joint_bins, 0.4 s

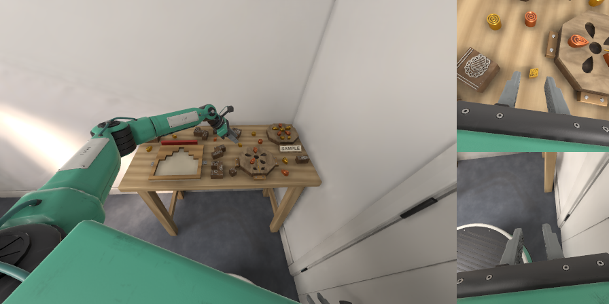R joints -48 -1 12 122 -140 45 -54, 257 -263 627, 59 26 -76, 43 -90 2, 30. L joints 72 38 -84 67 -69 51 -52, 763 191 860, 24 -60 -76, -93 -38 1, 37. Torso joints 624. Base. Head 18 45. Camera 130 25 1417, 67 22 -71, 31 -95 0

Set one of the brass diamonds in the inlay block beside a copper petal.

128 128 128 128 128 128 128 69 128 125 127 125 127 129 128 72 128 128 128 128 128 128
